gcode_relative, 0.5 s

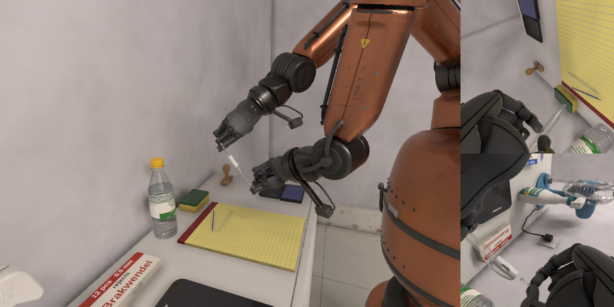R 567 236 262, 70 -11 -71, 9 99 -7, 0, tips 15 33 90, 16 44 92, 5 38 54, -9 36 48. L 506 228 173, 84 22 -50, -19 98 11, 1, tips 15 -28 91, 15 -47 92, 6 -36 60, -9 -34 54. Camera 350 711 425, 36 -88 -32, -93 -37 -3

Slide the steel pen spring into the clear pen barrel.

T1 G91 G1 X-0.9 Y-1.7 Z-3.6 A0.0 B3.4 C-0.1 S0.0
T2 G91 G1 X0.0 Y-0.1 Z0.0 A0.0 B0.0 C0.0 S0.0
